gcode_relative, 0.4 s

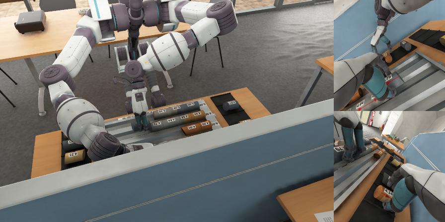R 901 -159 58, 0 10 -99, -1 99 10, 48, tips 21 24 153, 30 93 155, 6 92 154. L 684 -134 74, 10 -1 -100, -99 4 -10, 41, tips 22 -26 153, 29 -88 155, 5 -88 154. Base. Camera 1406 -232 873, -67 21 -71, 31 95 -1

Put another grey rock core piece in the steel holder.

T1 G91 G1 X0.5 Y-0.2 Z-18.3 A0.0 B0.0 C0.0 S47.9
T2 G91 G1 X0.5 Y1.7 Z-30.5 A0.0 B0.0 C0.0 S25.9
